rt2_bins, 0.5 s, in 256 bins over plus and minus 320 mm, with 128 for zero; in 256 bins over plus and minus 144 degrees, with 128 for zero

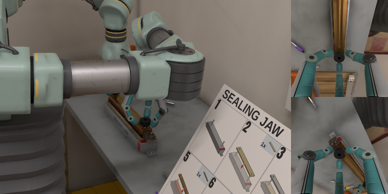R 430 88 84, 0 0 -100, -59 81 1, 38, tips 0 -27 147, 24 14 146, -23 13 146. L 390 283 83, 0 -1 -100, -74 -67 0, 37, tips 0 27 147, 23 -13 147, -23 -13 146. Base. Camera 132 -972 688, 24 86 -44, 97 -25 4

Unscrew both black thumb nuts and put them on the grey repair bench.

0 128 128 127 128 128 82 187 128 128 128 128 128 128 128 128 128 128 128 128 128 128 82 188 128 128 128 128 128 128 128 128 128 128 128 128
